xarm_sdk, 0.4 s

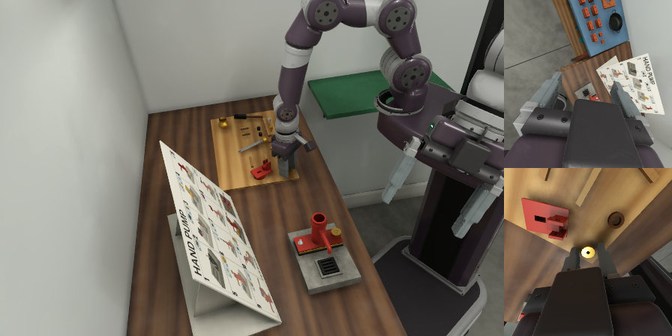R 313 -370 30, -1 0 -100, -97 -26 0, 36. L 518 141 402, 50 -5 -86, 42 -86 30, 94. Base. Camera 909 292 815, -43 -62 -66, -77 63 -8
right.set_servo_cartesian([312.7, -369.9, 29.6, 179.8, 0.3, -75.0])
right.set_gripper_position(329)
left.set_servo_cartesian([518.1, 140.8, 402.3, 161.1, -24.4, 33.9])
left.set_gripper_position(850)
base.move(0.0, 0.0, 0.0)

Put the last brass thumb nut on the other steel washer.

right.set_servo_cartesian([312.6, -370.1, 26.6, 179.9, 0.0, -75.0])
left.set_servo_cartesian([517.6, 140.9, 402.5, 161.1, -24.4, 33.9])
base.move(0.1, 0.0, 0.0)
